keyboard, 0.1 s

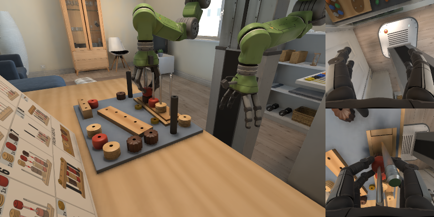R -63 227 671, 0 100 0, 88 0 48, 22, tips 19 -19 146, 18 19 146, -18 19 146, -18 -20 146. L 274 287 556, 0 100 0, -28 0 96, 126, tips 18 74 147, 18 -74 147, -18 -74 147, -18 74 147. Base. Camera 1095, 0 43 90, 100 0 0

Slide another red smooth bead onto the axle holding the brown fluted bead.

R> r13 z3 thumb 0 -1 0
